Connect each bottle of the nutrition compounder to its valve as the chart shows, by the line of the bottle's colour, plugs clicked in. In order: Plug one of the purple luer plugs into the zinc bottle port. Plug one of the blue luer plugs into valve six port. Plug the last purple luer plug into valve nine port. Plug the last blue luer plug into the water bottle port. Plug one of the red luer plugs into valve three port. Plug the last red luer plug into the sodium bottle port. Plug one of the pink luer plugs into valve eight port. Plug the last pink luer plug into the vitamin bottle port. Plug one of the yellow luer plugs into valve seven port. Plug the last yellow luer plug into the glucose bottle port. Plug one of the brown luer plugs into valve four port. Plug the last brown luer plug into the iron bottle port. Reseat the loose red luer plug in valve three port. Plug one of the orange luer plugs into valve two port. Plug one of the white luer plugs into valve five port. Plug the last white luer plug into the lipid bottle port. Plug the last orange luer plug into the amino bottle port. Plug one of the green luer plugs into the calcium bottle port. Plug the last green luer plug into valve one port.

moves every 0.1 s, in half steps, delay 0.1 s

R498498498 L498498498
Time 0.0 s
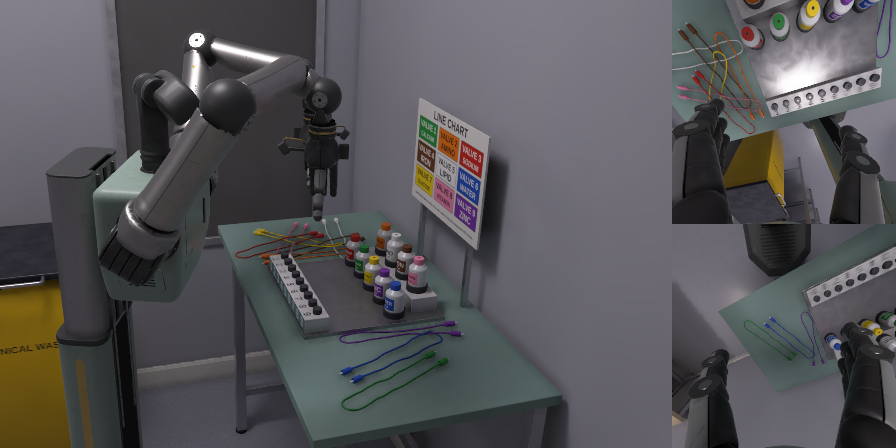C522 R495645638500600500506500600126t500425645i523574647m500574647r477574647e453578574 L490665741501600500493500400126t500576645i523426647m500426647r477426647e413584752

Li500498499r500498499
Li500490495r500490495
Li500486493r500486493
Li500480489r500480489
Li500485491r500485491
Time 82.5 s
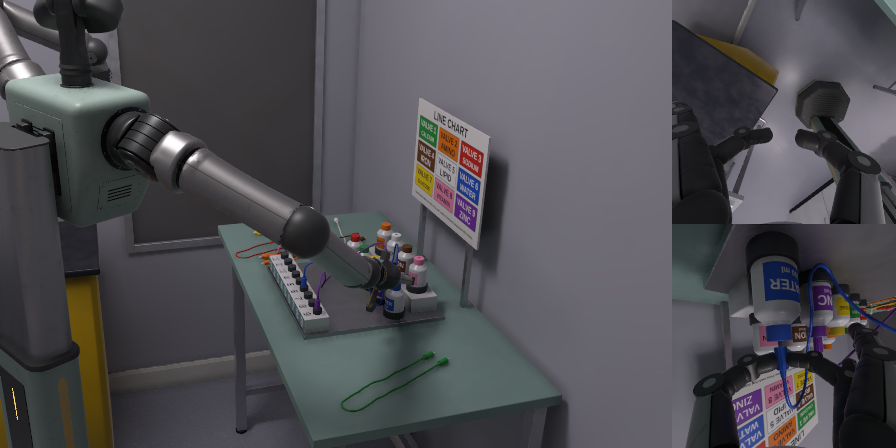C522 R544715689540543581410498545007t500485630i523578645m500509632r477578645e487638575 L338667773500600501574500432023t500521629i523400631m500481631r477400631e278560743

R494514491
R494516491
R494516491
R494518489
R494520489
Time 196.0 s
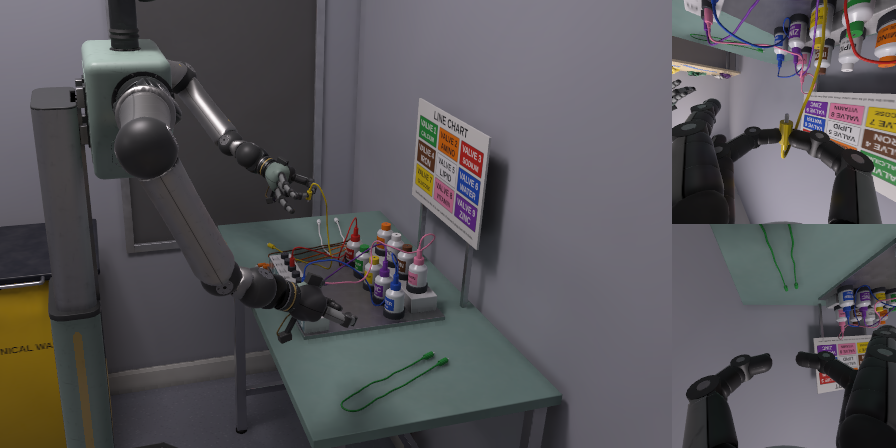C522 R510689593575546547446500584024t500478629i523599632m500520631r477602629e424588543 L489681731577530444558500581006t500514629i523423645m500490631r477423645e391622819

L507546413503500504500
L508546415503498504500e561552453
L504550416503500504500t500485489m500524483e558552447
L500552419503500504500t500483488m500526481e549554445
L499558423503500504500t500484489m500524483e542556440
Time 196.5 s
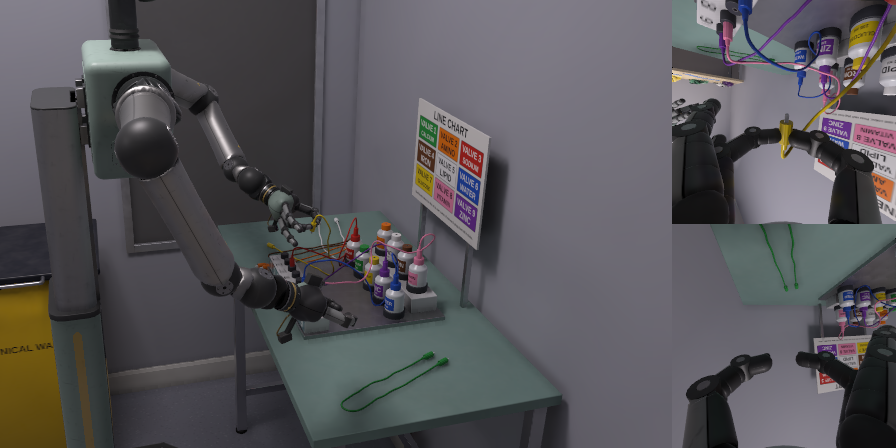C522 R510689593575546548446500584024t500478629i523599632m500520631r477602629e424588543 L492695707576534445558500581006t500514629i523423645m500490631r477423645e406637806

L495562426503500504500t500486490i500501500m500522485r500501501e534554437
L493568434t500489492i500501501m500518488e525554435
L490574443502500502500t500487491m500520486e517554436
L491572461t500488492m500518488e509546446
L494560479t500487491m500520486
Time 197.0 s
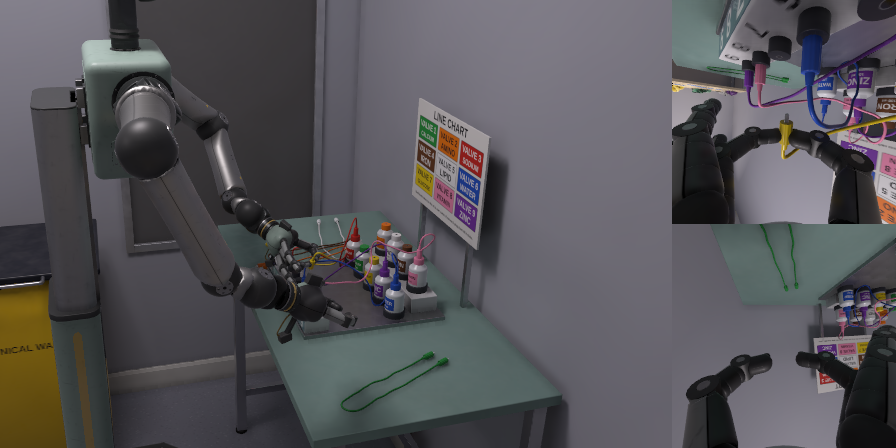C522 R510689593575546548446500584024t500478629i523599632m500520631r477602629e424588543 L491712690575537446558500581006t500514629i523423646m500490631r477423646e412649792

L495538493t500490494i500501500m500517489r500501500
L496510501
Lt500488493i500500499m500520487r500499500
Lt500486492i500499499m500522485
Lt500485490i500498499m500524482
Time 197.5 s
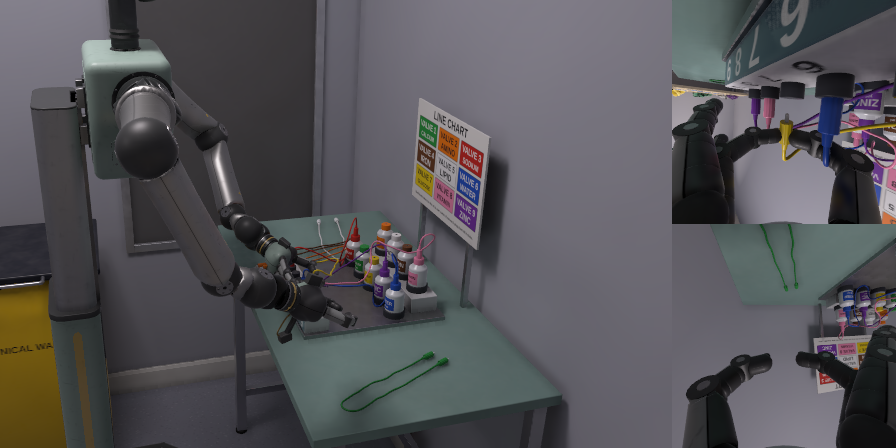C522 R510689593575546548446500584024t500478629i523599632m500520631r477602629e424588543 L491721687575537446559500581006t500514629i523424646m500490631r477424646e412654786

Lt500483489m500526480
Lt500482488m500527478
Lm500527479
hold
hold
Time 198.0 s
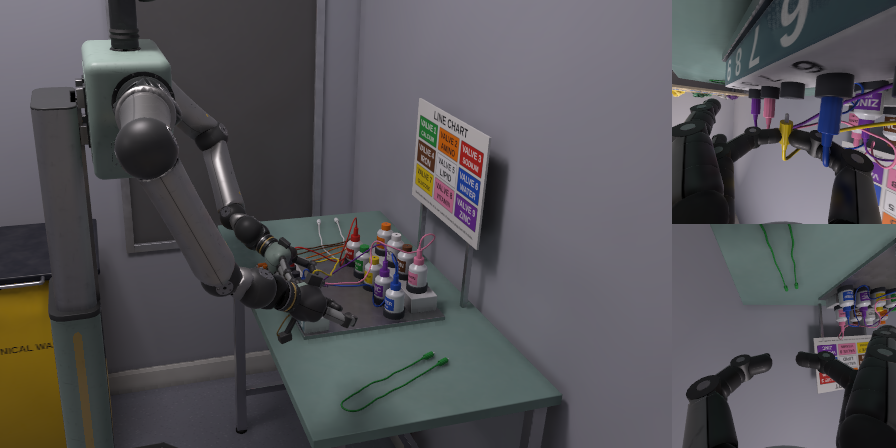C522 R510689593575546548446500584024t500478629i523599632m500520631r477602629e424588543 L491721687575538446558500581006t500514629i523423645m500490631r477423646e412654786

hold
hold
hold
hold
hold
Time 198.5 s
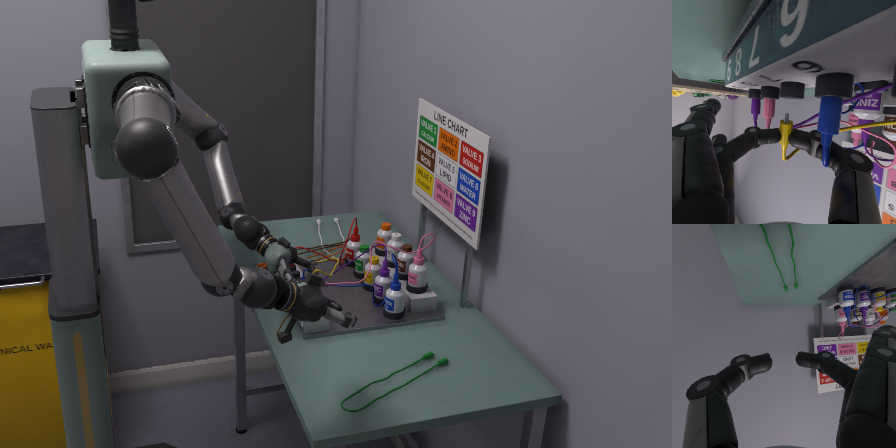C522 R510689593575546548446500584024t500478629i523599632m500520631r477602629e424588543 L491721687575538446558500581006t500514629i523423645m500490631r477423646e412654786

hold
hold
hold
hold
hold
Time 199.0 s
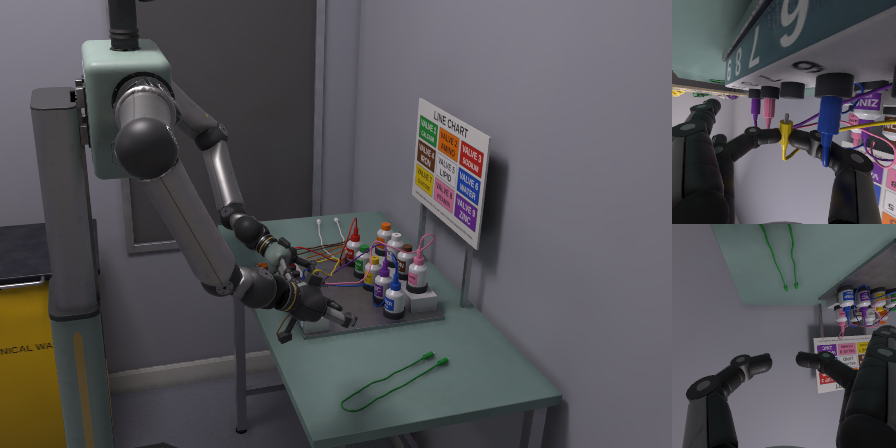C522 R510689593575546548446500584024t500478629i523599632m500520631r477602629e424588543 L491721687575538446558500581006t500514629i523423645m500490631r477423646e412654786

hold
hold
hold
hold
hold
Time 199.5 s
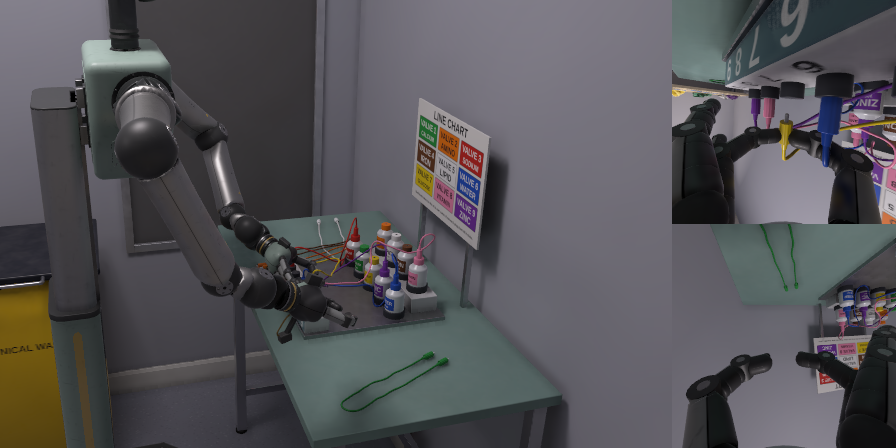C522 R510689593575546548446500584024t500478629i523599632m500520631r477602629e424588543 L491721687575538446558500581006t500514629i523423645m500490631r477423646e412654786

hold
hold
hold
hold
hold
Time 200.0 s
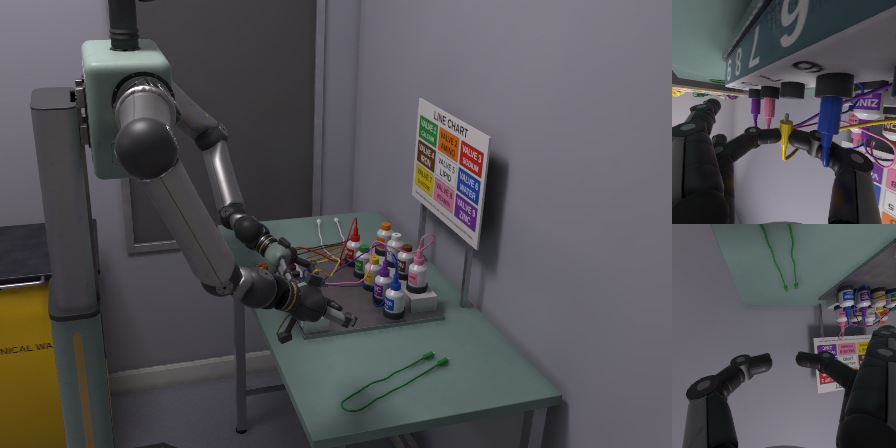C522 R510689593575546548446500584024t500478629i523599632m500520631r477602629e424588543 L491721687575537446558500581006t500514629i523423645m500490631r477423646e412654786

hold
hold
Lt500484490m500526481
Lt500483488m500527479
L498504502497500496500t500486491i500501501m500522484r500501500
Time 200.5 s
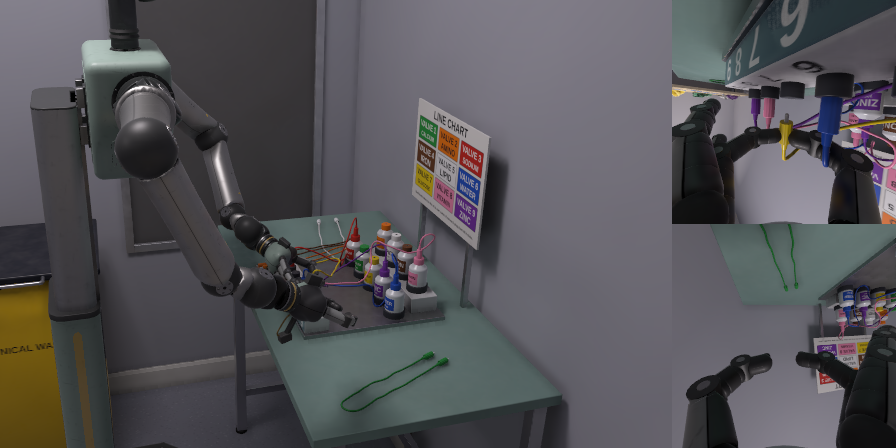C522 R510689593575546548446500584024t500478629i523599632m500520631r477602629e424588543 L491721687575537446558500581006t500514629i523423645m500490631r477423646e412654786

L499510506494500491500t500490494i500503502m500517489r500502500
L497514507494500491500i500502501r500501500
L495514505497500494500t500488493i500501500m500519487
L496512503t500486492i500499499m500522485r500499500
L496512501498500498500t500485490i500498499m500524482
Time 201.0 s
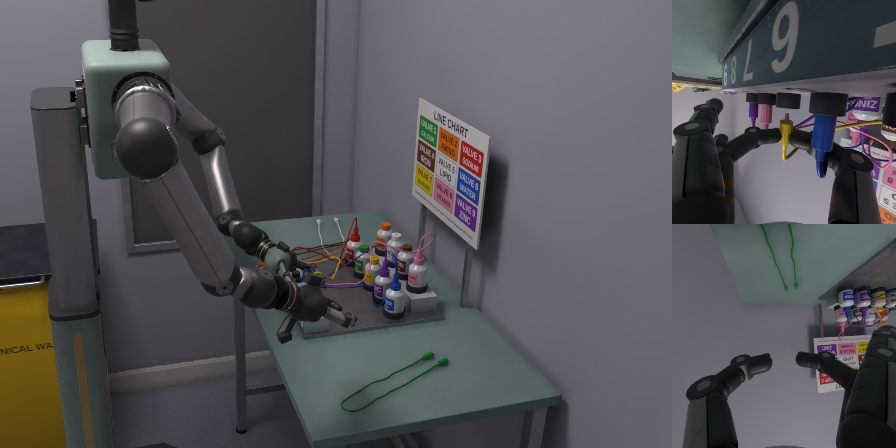C522 R510689593575546548446500584024t500478629i523599632m500520631r477602629e424588543 L491724688577532445559499581006t500514629i523425646m500490632r477424646e410657784

L496508503t500483489m500526480r500499499
L493506505t500484490m500524482
L491506506t500483489m500526480
L489506506t500482488m500528478r500499500
L489506508503500504500
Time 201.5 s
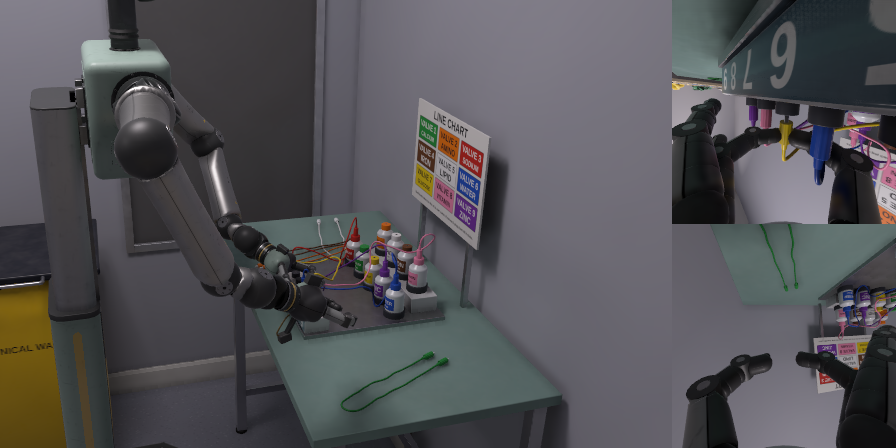C522 R510689593575546548446500584024t500478629i523599632m500520631r477602629e424588543 L491725688577530444559500581006t500514629i523423645m500490632r477423645e409658784

L489504508505500507500
L489502508505498507500
L487504508505498507500
L487504508505500505500
hold
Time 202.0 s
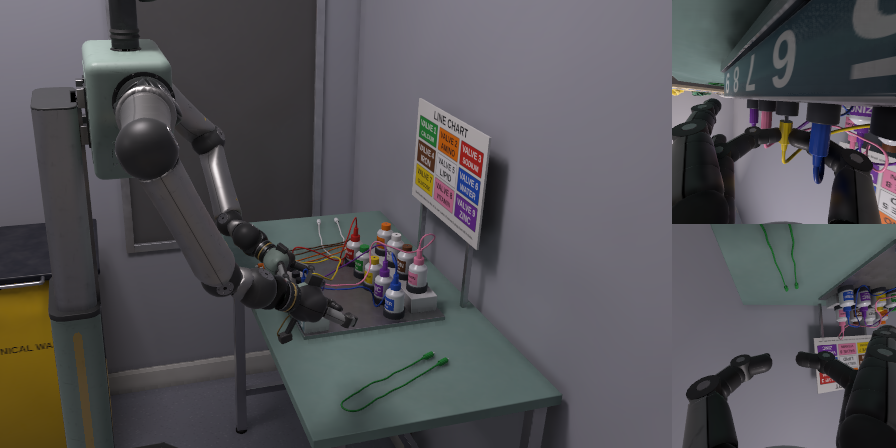C522 R510689593575546548446500584024t500478629i523599632m500520631r477602629e424588543 L490725689576536446558499581006t500514630i523423645m500490632r477422645e410656785

hold
hold
L489504508500500502500
hold
L489508508
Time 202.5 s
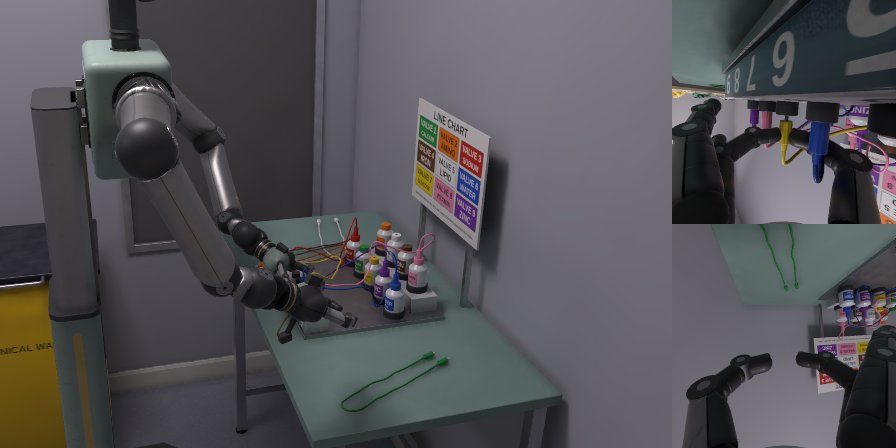C522 R510689593575546548446500584024t500478629i523599632m500520631r477602629e424588543 L489725689576537446558499581006t500514630i523423645m500490632r477422645e410656786

L491510506
L491512506
L489514506
L489514506
L489516506
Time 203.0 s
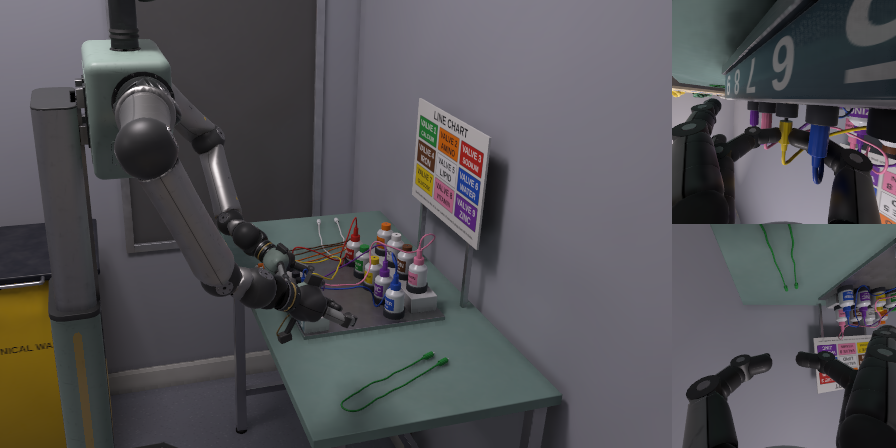C522 R510689593575546548446500584024t500478629i523599632m500520631r477602629e424588543 L489726689576536446558500581006t500514630i523423645m500490633r477422645e410656785

L489518508
L489520508
L489518508
hold
L491512506
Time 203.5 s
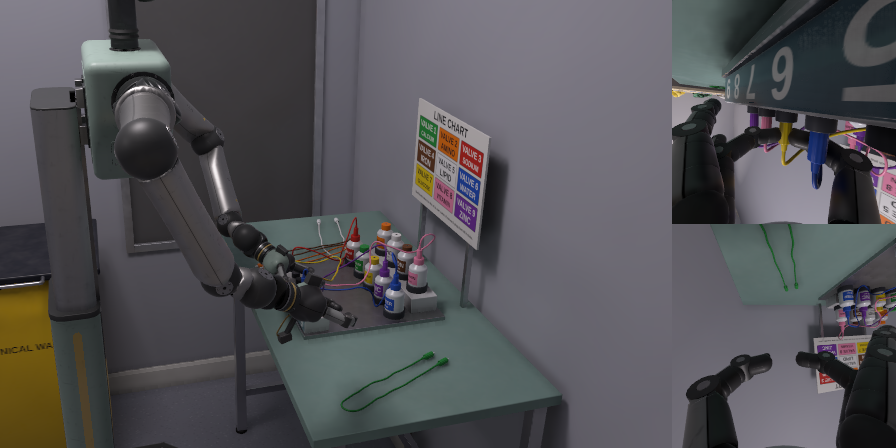C522 R510689593575546548446500584024t500478629i523599632m500520631r477602629e424588543 L489727689576536446558500581006t500514630i523423645m500490632r477422645e409657785

L493504505
hold
hold
hold
L496498501500500500500
hold
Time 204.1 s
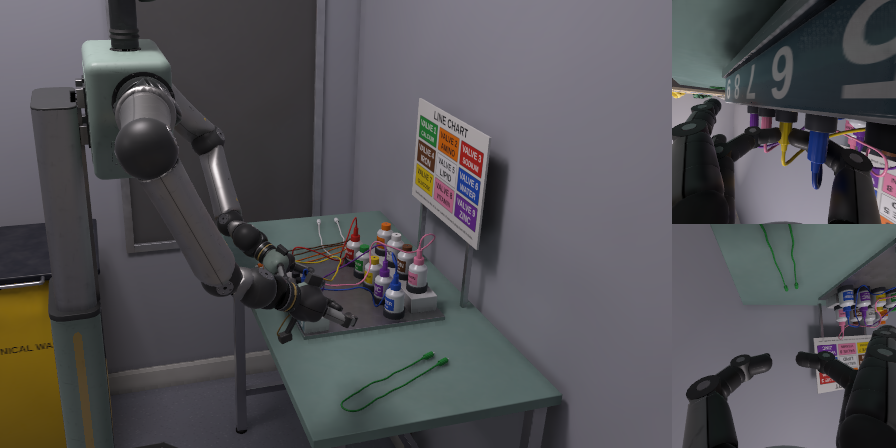C522 R510689593575546548446500584024t500478629i523599632m500520631r477602629e424588543 L489727689575537446559499581006t500514630i523423645m500490633r477422645e409657785

hold
hold
L498498500
hold
hold
hold
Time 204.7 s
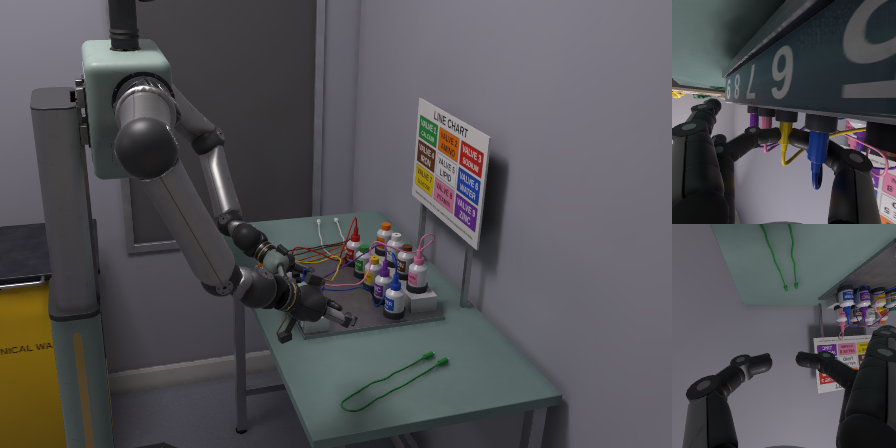C522 R510689593575546548446500584024t500478629i523599632m500520631r477602629e424588543 L489727689575537446559499581006t500514630i523423645m500490632r477422645e410657785

Lt500481486m500529476
Lt500484489i500496498m500525480r500497498
Lt500494495i500487493m500512490r500487493
Lt500505500i500481489m500496497r500480488
Lt500507499i500482489m500490498r500483489
Lt500508500i500485489m500489499r500487491
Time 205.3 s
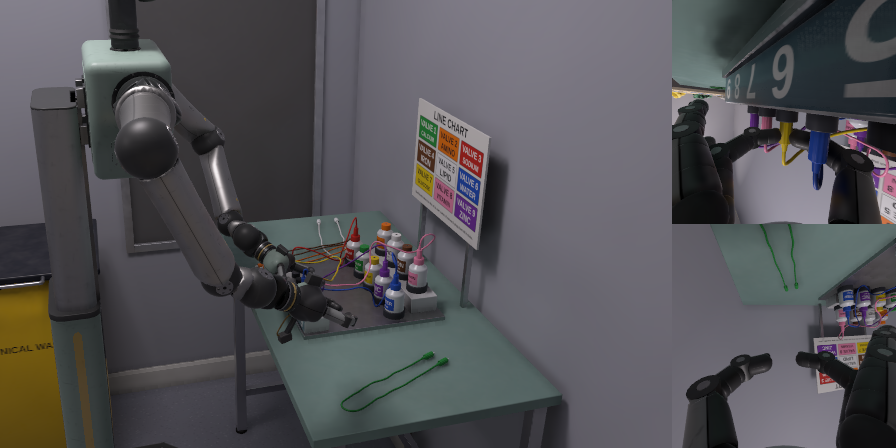C522 R510689593575546548446500584024t500478629i523599632m500520631r477602629e424588543 L489727689575537446559499581009t500515629i523409638m500489630r477408637e410657785

Lt500507499r500492493
Lt500506499m500497500
hold
Lt500502500
hold
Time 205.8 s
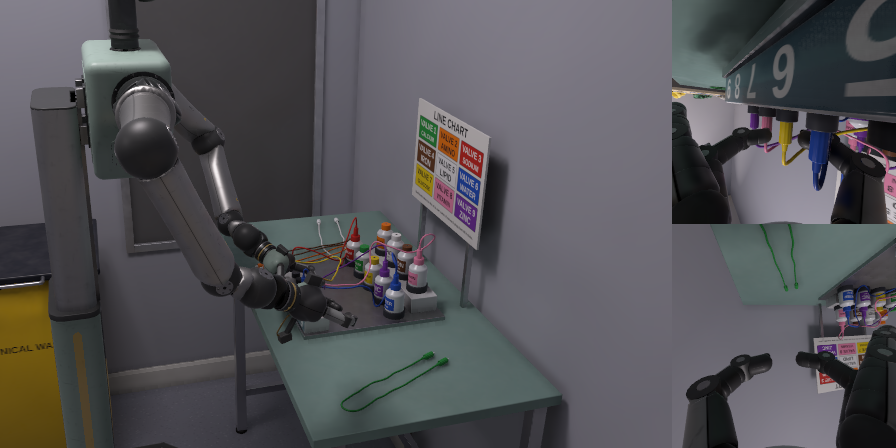C522 R510689593575546548446500584024t500478629i523599632m500520631r477602629e424588543 L489727689575537446559500581027t500524628i523398629m500480630r477398629e410657785

hold
Lt500499500
L491488506508500511500t500498500
L480470514519500527500t500497500
L478456516527500536500t500497501e544426543
L482460511527502538500e567414523
L485458509527502540500e574412505
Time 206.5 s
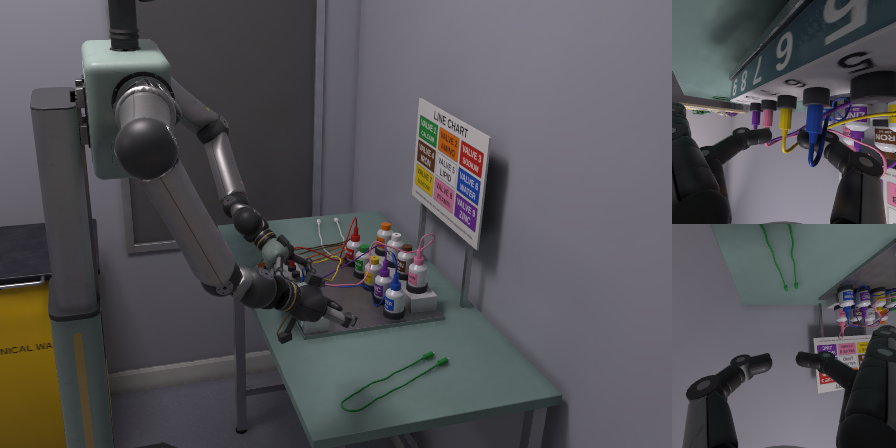C522 R510689593575546548446500584024t500478629i523599632m500520631r477602629e424588543 L487722691568555451558500581025t500523629i523398629m500480630r477398629e414648791

L484456511527502538500t500498500e566424493
L478452516529504536500
L475450521527504538500
L470454550527508538500t500500499
L463470592524514534500
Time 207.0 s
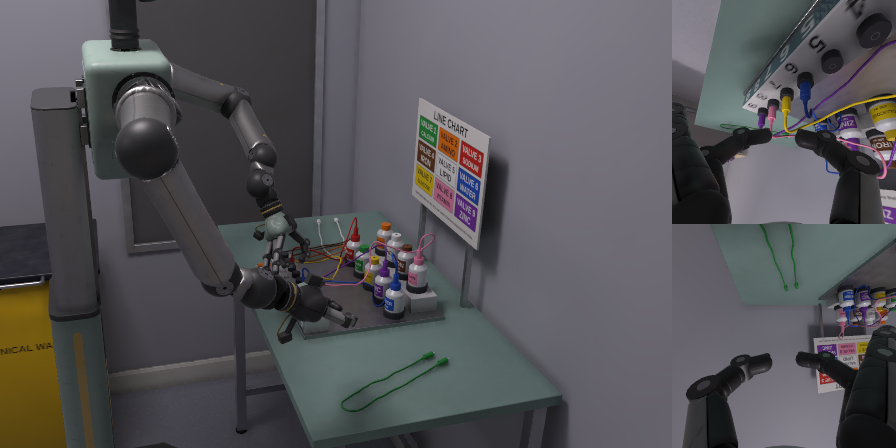C522 R510689593575546548446500584024t500478629i523599632m500520631r477602629e424588543 L482710694543584467561501579023t500521630i523398629m500480630r477398629e431628790

L460486619520518531500
L459500627517518527500
L462508631515516526500e469460546
L463512626514514524500e470464540
L465516624514514522500
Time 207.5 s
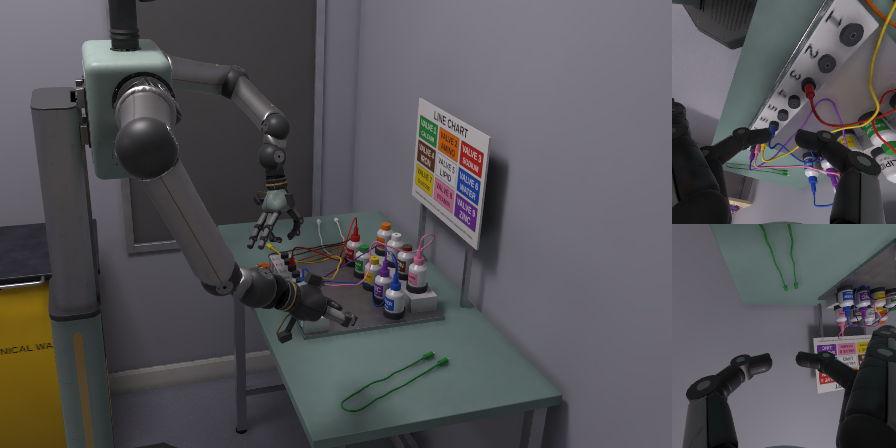C522 R510689594575546548446500584024t500478629i523599632m500520631r477602629e424588543 L470708728512597480572505569023t500521629i523398629m500480630r477398629e424613803

L467518624516512520500
L469520623515512518500
L467522626515512518500
L467524624515512516500
L468528621515512516500e488490510
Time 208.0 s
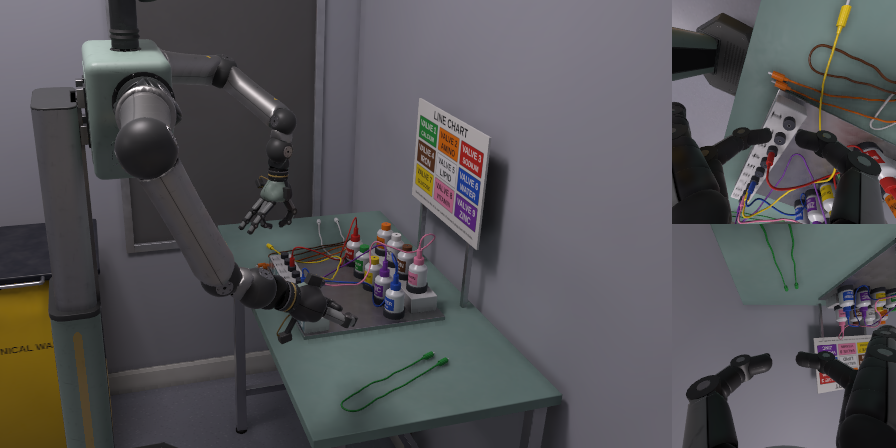C522 R510689593575546548446500584024t500478629i523599632m500520631r477602629e424588543 L461714763493600493579509561023t500521629i523398629m500480630r477398629e415609811

L470536621517512517500e502494500
L471544613519512517500
L475552590517510513500
L482558560512506508500
L489544532507504505500
